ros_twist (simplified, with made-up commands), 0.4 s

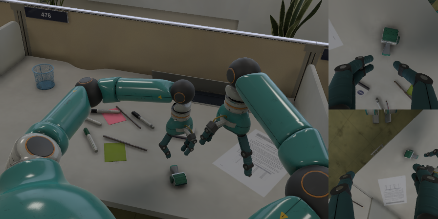R 507 -1 1001, 0 0 -100, 0 100 0, 126, tips 0 -75 146, 12 74 147, -12 74 147. L 539 209 832, 1 -1 -100, -97 23 -1, 44, tips 0 31 145, 12 -30 146, -12 -30 147. Camera -46 -375 1576, 54 61 -57, 78 -63 6

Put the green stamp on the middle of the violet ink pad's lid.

right_twist: {linear: {x: 0.000, y: 0.000, z: 0.000}, angular: {x: 0.00, y: 0.00, z: 0.00}}
right_gripper: {position: 0.126}
right_thumb: {thumb_x: 0.000, thumb_y: 0.000, thumb_z: 0.000}
right_index: {index_x: 0.000, index_y: 0.000, index_z: 0.000}
right_middle: {middle_x: 0.000, middle_y: 0.000, middle_z: 0.000}
left_twist: {linear: {x: -0.022, y: -0.028, z: -0.042}, angular: {x: 0.03, y: 0.01, z: -0.29}}
left_gripper: {position: 0.045}
left_thumb: {thumb_x: 0.000, thumb_y: 0.000, thumb_z: 0.000}
left_index: {index_x: 0.000, index_y: 0.000, index_z: 0.000}
left_middle: {middle_x: 0.000, middle_y: 0.000, middle_z: 0.000}
